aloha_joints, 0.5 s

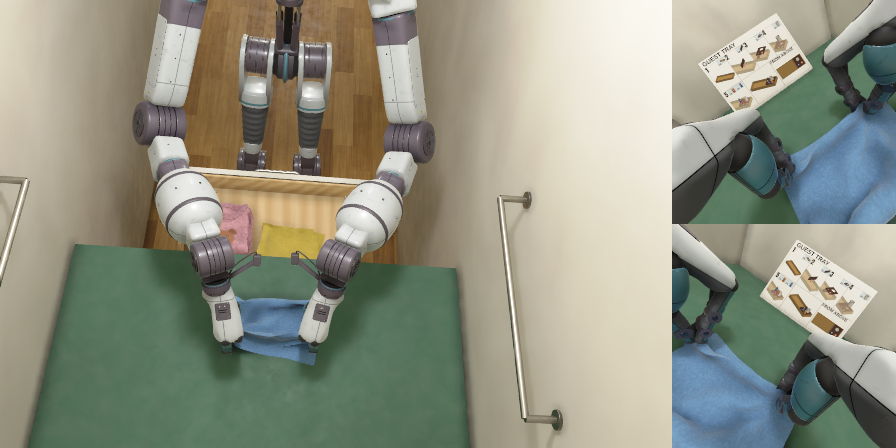R joints 39 14 -30 82 18 -66 20, 789 -75 858, 1 6 -100, 99 16 2, 0, tips 18 40 152, 26 60 154, 6 62 154. L joints 39 19 -32 84 21 -66 22, 780 105 858, 2 -6 -100, -99 15 -3, 0, tips 20 -44 152, 32 -53 152, 6 -57 152. Torso joints 569. Base. Camera 1249 18 2385, -46 9 -88, -2 99 11
[0.672, 0.330, -0.557, 1.472, 0.365, -1.144, 0.384, 0.00, 0.020, -0.044, 0.152, 0.032, -0.053, 0.152, 0.006, -0.057, 0.152, 0.680, 0.251, -0.524, 1.427, 0.318, -1.158, 0.350, 0.00, 0.018, 0.040, 0.152, 0.026, 0.060, 0.154, 0.006, 0.062, 0.154, 0.569, 0.000, 0.000, 0.000]

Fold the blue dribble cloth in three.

[0.667, 0.327, -0.545, 1.519, 0.322, -1.192, 0.439, 0.00, 0.024, -0.065, 0.144, 0.029, -0.044, 0.147, 0.007, -0.052, 0.150, 0.677, 0.262, -0.518, 1.475, 0.319, -1.191, 0.357, 0.00, 0.024, 0.064, 0.144, 0.029, 0.043, 0.147, 0.007, 0.055, 0.150, 0.569, 0.000, 0.000, 0.000]
